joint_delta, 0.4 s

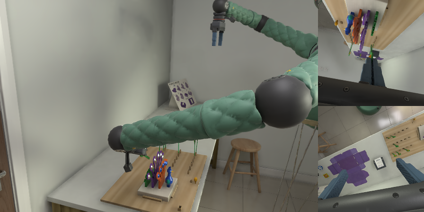R joints 115 42 -90 116 -67 96 -105, 633 -107 664, 0 0 -100, 0 100 0, 110. L joints 64 78 -87 84 147 -63 -100, 709 585 235, 15 -79 -59, 98 19 0, 2. Torso joints 859. Camera 198 1366 688, 46 -84 -26, -87 -49 3

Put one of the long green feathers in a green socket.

R499500499500499500499500 L461490496405537449411498
